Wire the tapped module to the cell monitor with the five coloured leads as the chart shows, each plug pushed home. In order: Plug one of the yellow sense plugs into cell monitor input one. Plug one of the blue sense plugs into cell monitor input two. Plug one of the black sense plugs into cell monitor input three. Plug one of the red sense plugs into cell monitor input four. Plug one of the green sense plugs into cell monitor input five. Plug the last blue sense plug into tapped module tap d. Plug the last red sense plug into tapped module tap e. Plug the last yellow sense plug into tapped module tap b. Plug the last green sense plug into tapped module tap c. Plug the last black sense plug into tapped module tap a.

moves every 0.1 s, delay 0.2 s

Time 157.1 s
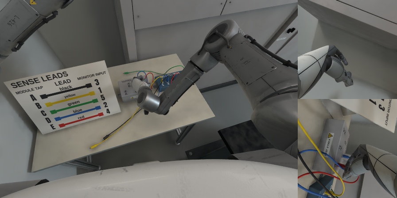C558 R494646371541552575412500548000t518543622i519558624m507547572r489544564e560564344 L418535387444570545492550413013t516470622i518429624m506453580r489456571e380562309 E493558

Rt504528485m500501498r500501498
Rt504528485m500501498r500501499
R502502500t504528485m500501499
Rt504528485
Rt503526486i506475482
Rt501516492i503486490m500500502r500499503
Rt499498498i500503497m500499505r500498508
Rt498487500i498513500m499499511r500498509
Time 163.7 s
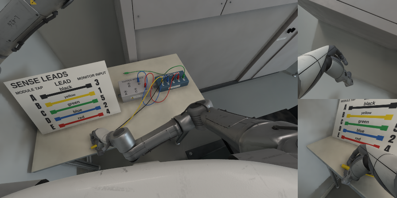C558 R431672288455582465438500578010t517532622i518569623m507547580r489544571e554621308 L418536387444570545492549413013t516470622i518429624m506453580r489456571e381562309 E493558

Rt501504500i501495500
Rt501505500i501495500
Ri501495500
Rt500508497i501491495m500500499r500500499
Rt502518492i503482489m500500497r500500497
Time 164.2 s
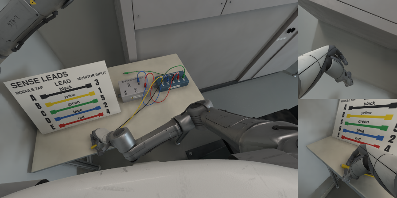C558 R431672288455582465438500578002t517537622i519563624m507547580r489544571e554621308 L418536387444570545492549413013t516470622i518429624m506453580r489456571e381562309 E493558

R501501499t503526487i505476483m500500496
Rt503525488i505477485r500500497
Rt503525489i504477485m500500497r500500497
Rt503525489m500500497r500500497
Rt503525489m500500497r500500497e499497504
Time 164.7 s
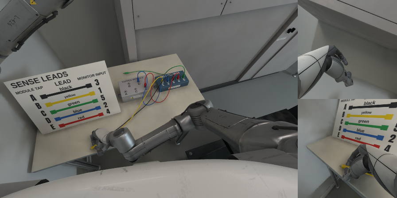C558 R431672287455582465438500579000t518539621i519561622m507547576r489544568e554622308 L418536387444570545492549413013t516470622i518429624m506453580r489456571e381562309 E493558

R501498499t503525489m500500497r500501497
R501494500t503525489m500500497r500501497
R501489500t502523490i504479487m500500497r500501497
R502481500502499500500t501517493i503483491m500500497
R505473502504498499500t501512496i502488495m500501497r500501498
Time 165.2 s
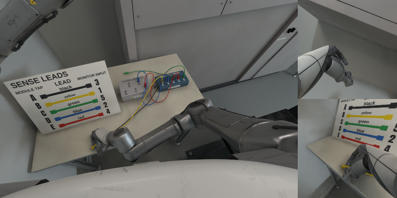C558 R431671288455582465438500579000t518540621i519561623m507547571r489545563e554621309 L418536387444570545492549413013t516470622i518429624m506453580r489456571e381562308 E493558

R508467505507496497500t501510496i501489495e497475527
R512462509511493495500t501512495i501488493m500501499r500502499e496464535
R516460513515491494500t501515494i502485491e497458537
R520461517517491494500t502518493i504482490e500454536
R524463520518490493500t502520491i504480488
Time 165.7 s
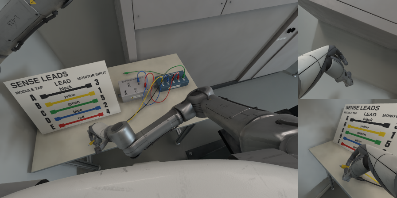C558 R434656291460587471433494574000t518539622i519562624m507548567r489546560e553610320 L418535387444570545492549413013t516470622i518429624m506453580r489456571e381562309 E493558

R527466522519489492500t502523489i505478486m500500501
R530470524519489492500t502525488i505477484
R531472526519490493500t503525488e516448523
R530474528519490493500t503525488e517447520
R527479530519489492500t503525488e518451515
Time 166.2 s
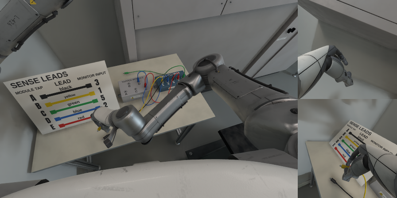C558 R448638303475597498419481556000t518539622i519561623m507548568r489547559e557585336 L418535387444570545492549413013t516470622i518429624m506453580r489456571e381562308 E493558

R523485534519489492500t503525488e518455511
R517492539518490493500t502523489i504479486e515462507
R512498543518490493500t502517492i503483490m500501499e513470504
R510502546519490492500t501512495i502488494m500501498r499500499e510474503
R509504547519490492500t501513495i502487493m500500499r499500500e507478502
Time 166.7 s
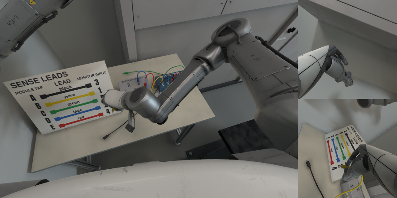C558 R461628323485595529408476530000t518540622i520561623m507548568r489547559e565561344 L418535387444570545492549413013t516470622i518429624m506453580r489456571e380562308 E493558

R509504547519490493500t501516493i502485491e508486500
R509504547519490493500t502519492i503482490m500500501r500500501e509489500
R509505548519490493500t502522490i501480487m500500501e506492500
R508508545518489493500t503524488i500478486e507500499
R507511541518490494500t503526487i503477485e503506499
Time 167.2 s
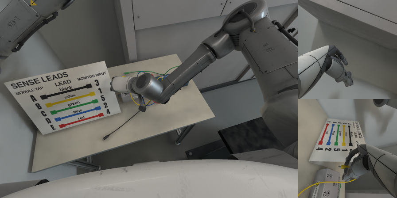C558 R466630351489580559401483504000t518539622i524560623m507549567r488547560e570551344 L418536387444570545492549413013t516470622i518429624m506453580r489456571e380562308 E493558

R505518534517491494500t503525487e499514499
R502522524514492495500t503523489i504479487e497523498
R501522515510494497500t502519491i503483490e498525497
R500520506505497498500t502518492i503484491
R500514502502499499500t502513495i501489494m500500499r500500499
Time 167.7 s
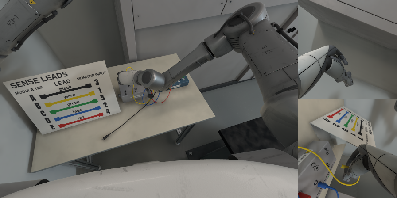C558 R468637373485559579402498483000t518539622i520560623m507549567r488547560e570555344 L418535387444570545492549413013t516470622i518429624m506453580r489456571e380562308 E493558

R500508500t502511496i501491495
R501504498
Rm500500501r500500501
hold
hold
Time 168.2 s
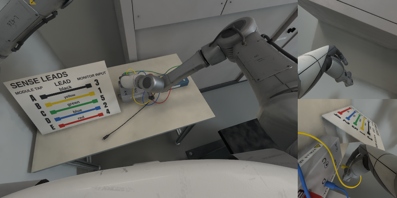C558 R468645375483555582402500480000t518539622i520561623m507549567r488547559e570562343 L418536387444570545492549413013t516470622i518429624m506453580r489456571e380562308 E493558

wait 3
R500499499501500500500
hold
R501500499501500501500
R501502499502500503500
R501505499502500503500
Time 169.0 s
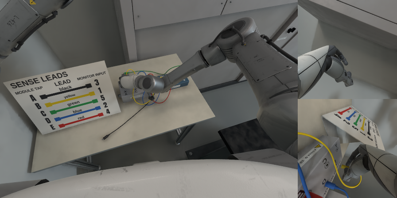C558 R468645375483555582402500480000t518539622i520561623m507549568r488547560e570562343 L418535387444570545492549413013t516470622i518429624m506453580r489456571e380562308 E493558

R501507500502500503500
R501505500502500502500
R501505498
R500505498
R500505498e497505499
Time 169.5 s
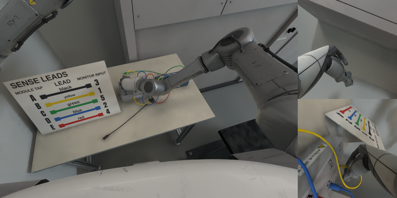C558 R468648375481551584402497480000t518539622i520561623m507549568r488547560e571569341 L418535387444570545492549413013t516470622i518429624m506453580r489456571e380562308 E493558

R501506498t502513495i501489495e497505499
R501507499t503516493i502487493e497506499
R501508500t503518492i503484492
R501509500t502521491i504480488
R501509500t503524489i505478486
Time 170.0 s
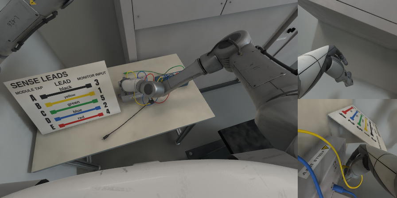C558 R468650375481551584402497480000t518539622i519561623m507549568r488547560e570571341 L418535387444570545492549413013t516470622i518429624m506453580r489456571e380562308 E493558

Rt503526487i505476484
R501502500t503526487
R501500500t503526487
R500499499t503526487i505475484
Rt503526487
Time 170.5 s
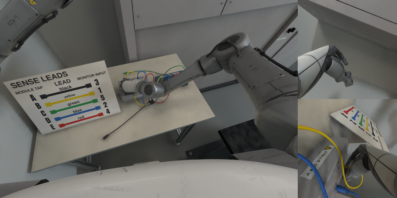C558 R468652375481551584402497480000t518540622i519561623m507549568r488547560e570572340 L418535387444570545492549413013t516470622i518429624m506453580r489456571e380562308 E493558

Rt503526487
R501499500t503527487
Rt503527487
Rt503524488i505477485m500500501r500499501
Rt501512494i502488493m500499505r501498504
Rt499497499i499504499m500498509r500499505
Rt499491500i499511500m500499510r500497508
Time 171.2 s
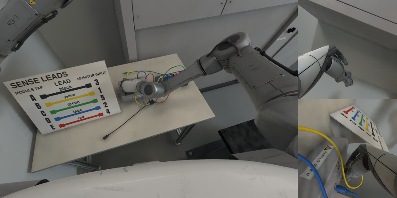C558 R468652375481551584402497480000t518540622i519561623m507549568r489547560e571572340 L418535387444570545492549413013t516470622i518429624m506453580r489456571e380562308 E493558

Rt498490500i498512501r500498507
Rt499492501i499508501
Rt500497500i500502500m500500502r500500502
Ri500499500m500500501
Rt500501500
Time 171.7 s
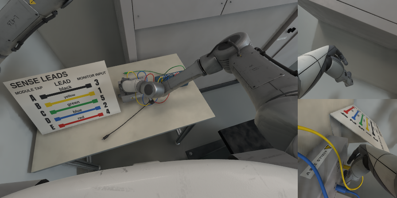C558 R468652375481551584402497480014t516530622i518573623m507547579r489543570e571572340 L418535387444570545492549413013t516470622i518429624m506453580r489456571e380562308 E493558

hold
R501498498
R501497496
R502495493
R503492489
R504488486
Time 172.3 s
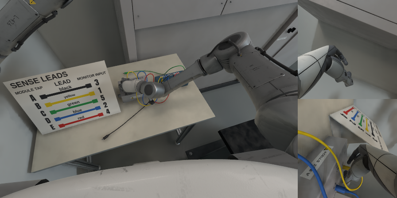C558 R468651374481551584402497480013t516530622i518572623m507547580r489543571e571572340 L418535387444570545492549413013t516470622i518429624m506453580r489456571e380562308 E493558

R504483482e503487503
R505478481498502502500e505484503
R507471484494504503500e511482502
R507467490490507505500e513478502
R506466499486509507500e513478501
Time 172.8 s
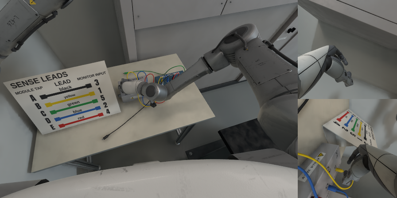C558 R471643366482553583402495482013t516530622i518572623m507547580r489543571e573566341 L418536387444570545492549413013t516470622i518429624m506453580r489456571e380562308 E493558

R504469509483511509500e514480500
R502475520482513510500e512487499
R499482529481513510500e507492499
R496487536481513510500e502495500
R495491540481513510500e497498501
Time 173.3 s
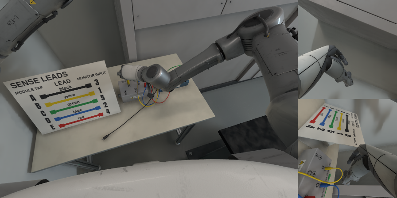C558 R473628370487574566403478506013t516530622i518572623m507547580r489543571e581555342 L418535387444570545492549413013t516470622i518429624m506453580r489456571e380562308 E493558

R495495540481513510500e493500502
R496498540481513511500e491504502
R498503540481513511500
R500508539481513510500
R501511539481513510500
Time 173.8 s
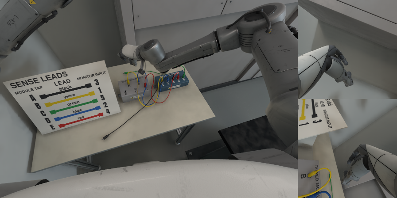C558 R470626392484591538414469540013t516530622i518572623m507547580r489543571e579553342 L418535387444570545492549413013t516470622i518429624m506453580r489456571e380562308 E493558

R501514537481514510500
R501518533482514510500
R500522527482513510500
R500528519481513510500
R499532511482514510500
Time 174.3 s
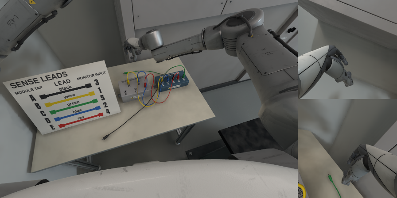C558 R469634410472596507433475570013t516530622i518572623m507547580r489543571e569557344 L418535387444570545492549413013t516470622i518429624m506453580r489456571e380562308 E493558

R499537504482514509500
R499540500483512508500
R498538499487510507500
R497533499491507504500
R498527498495505502500
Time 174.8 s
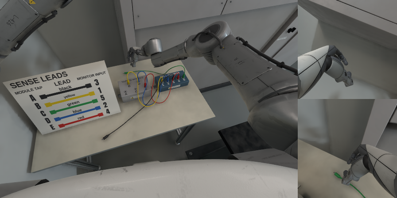C558 R467653415453587482455494589013t516530622i518572623m507547580r489543571e553565343 L418535386444570545492549413013t516470622i518429624m506453580r489456571e380562308 E493558

R498518497
R500512496500501500500e486523490
R501506496
hold
hold
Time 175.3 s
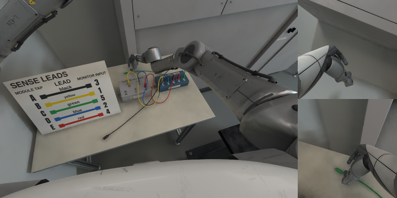C558 R466664415449583479461500592013t516530622i518572623m507547580r489543571e541577338 L418535386444570545492549413013t516470622i518429624m506453580r489456571e381562308 E493558

hold
hold
R499500495
R496501493
R493502490
R491504489500501499500
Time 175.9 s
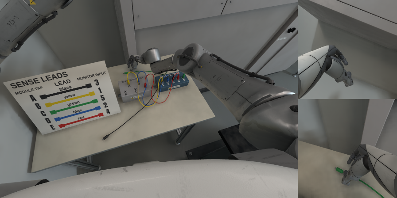C558 R464666414449584479461499592013t516530622i518572623m507547580r489543571e540579337 L418536386444570545492549413013t516470622i518429624m506453580r489456571e380562308 E493558

R492507490
R495508492
R499507494
R501506495
R502503496
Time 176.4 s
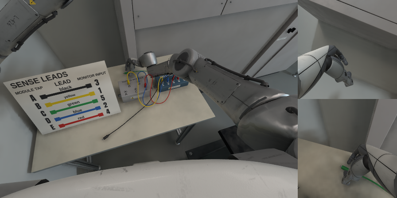C558 R460670411450584479462500592013t516530622i518572623m507547580r489543571e537582335 L418536386444570545492549413013t516470622i518429624m506453580r489456571e381562308 E493558

R501501496
hold
hold
Ri500500501
Rt500499501
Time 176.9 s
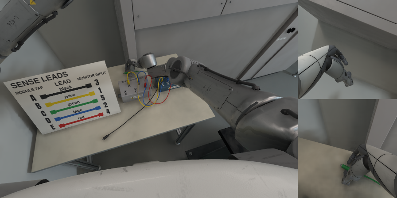C558 R460672412450584479462500592013t516530622i518571623m507547580r489543571e533587332 L418535387444570545492550413013t516470622i518429624m506453580r489456571e380562308 E493558

Rt500500501i500499501
Rt500504501i500496501
Ri500495500
Rt501504500i501495500
Rt501504500i501495500
Rt501504500i501495500
Ri500495500
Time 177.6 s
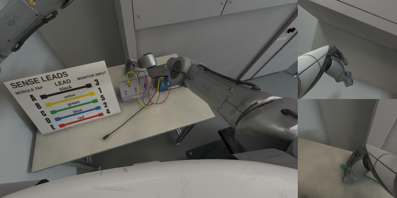C558 R460672412450584479462500592007t517534622i518566624m507547580r489543571e533587332 L418536387444570545492549413013t516470622i518429624m506453580r489456571e381562308 E493558

Rt500503499i500497498
Rt501513495i502487493m500500497r500500498
Rt502523491i504479487r500500497
Rt502525489i505477485m500500496r500500497
Rt502525490m500500497r500500497
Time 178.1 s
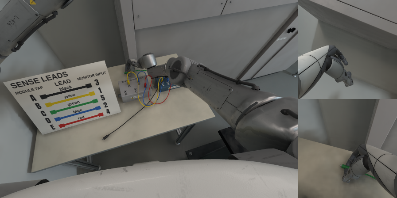C558 R460672412450584479462500592001t518537621i519561623m507547579r489543571e533587332 L418536387444570545492549413013t516470622i518429624m506453580r489456571e381562308 E493558

Rt502524490m500500497r500500497
Rt502524490m500500497r500500497
R503498496t502524490m500500497r500501497
R503496496t502524490m500500497r500501497
R503490496t502524489m500500497r500501497
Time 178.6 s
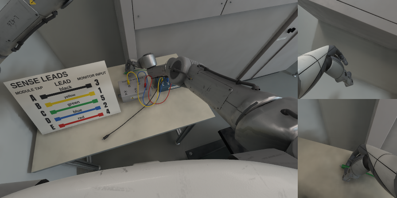C558 R460672412450584479462500592000t518539621i520560622m507547574r489543565e533587332 L418535387444570545492549413013t516470622i518429624m506453580r489456571e380562308 E493558

R503483495t502522490i504479487m500500497
R504472495503499497500t501518493i503483491m500501497r500501498
R504464493505497494500t502520492i504481489
R504457491508495490500t502523490i504478486m500501499r500502499
R504453490512493486500t502524489i505477485
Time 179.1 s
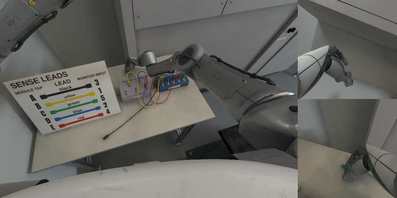C558 R460666411452586481461499592000t518539621i520560623m507548569r489545561e542578338 L418536386444570545492549413013t516470622i518429624m506453580r489456571e381562308 E493558

R505452488514492484500t502525488i505476485
R506454486514492483500t502525488e504443508
R507458481514492482500t502525488e497443506
R510463475514492482500t502525488e496445502 Le501500501
R513469468515492481500t503526488
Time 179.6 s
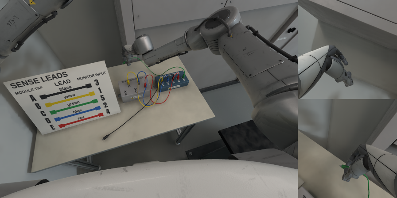C558 R463641407476597499449489586000t518539621i520560623m507549568r489547560e554553345 L418535386444570545492549413013t516470622i518429624m506453580r489456571e380562308 E493558

R515474462515492481500t503526488
R515481458514492481500t503526488e488460495
R515488456514492481500t503525487e481465494
R513495454514493481500t502525487e477477495
R512502453514493481500t502525487e476493497
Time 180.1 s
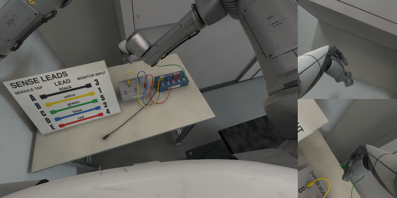C558 R470624391507596527433484573000t518539622i520560623m507549568r489547560e554526344 L418535387444570545492549413013t516470622i518429624m506453580r489456571e380561308 E493558

R511509454514493481500t502525488e474508499
R510515459515493481500t502525488e473521501
R508525469515493481500t502525488e469533501
R505533479514494482500t502525487e473545501
R503536489512495485500t502525487e484553501
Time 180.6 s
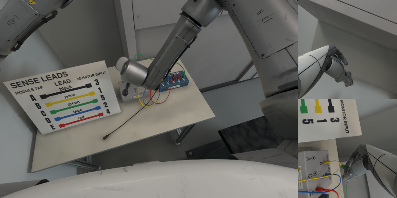C558 R476625368530578555419490558000t518539622i520560623m507549568r489547560e543525343 L418535387444570545492549413013t516470622i518429624m506453580r489456571e380562308 E493558

R502535496510496489500t502523489i504479486e496555500
R502528500507497493500t502520491i504481489e502544499
R502520500503498496500t502523489i504479486e501527498
R502512499t501518492i503483490m500500499r500500499e504516499
R501506498t500513495i502488494m500501499e506512500
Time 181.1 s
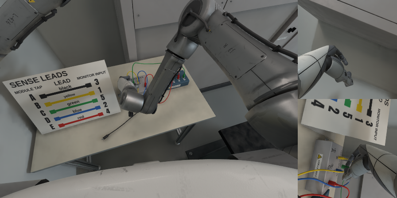C558 R478641364541556572413499549000t518539622i519560623m507549568r489547560e536550343 L418535387444570545492549413013t516470622i518429624m506453580r489456571e381561308 E493558

R501502499t500511496i501490495e504507500
Rt500511496
Rt500512495m500499501r500500501
Rt500512495
R501499499t500512495
